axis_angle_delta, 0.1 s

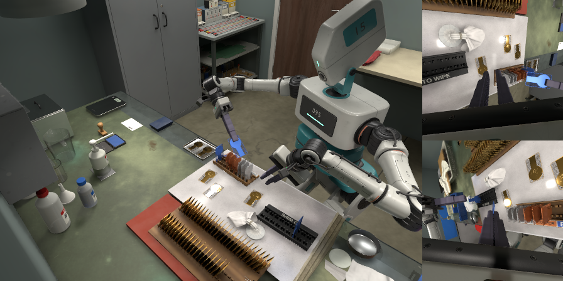R 462 -103 221, -5 77 -64, -9 -64 -76, 1. L 449 130 193, 19 -54 -82, 41 -72 56, 16. Base. Camera 914 750 942, -30 -74 -60, -92 40 -3

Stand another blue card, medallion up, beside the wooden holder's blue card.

right position: 0.1 -2.8 -0.9; rotation: -0.87 -0.35 0.35 15.8; gripper: 0.0
left position: -0.1 0.3 -0.3; rotation: 1.00 0.05 0.00 2.9
base: 0.0 0.0 0.0
